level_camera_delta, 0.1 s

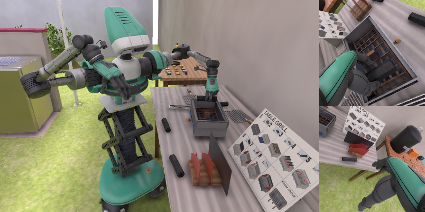R -170 324 742, 1 100 0, 95 -1 -32, 96, tips 15 -12 123, 21 106 124, 4 106 125, -13 107 122, -28 104 102. L 323 544 1193, 1 97 26, 4 -26 96, 27, tips 16 -25 124, 24 -66 125, 7 -66 125, -10 -43 56, -22 -41 51. Base. Camera 709, 1 45 89, 100 -2 0

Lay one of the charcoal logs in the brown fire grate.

R500500500500500500500 L496504499499499500485t505462484i497520493m499519492r500500500l501501501 B500500500
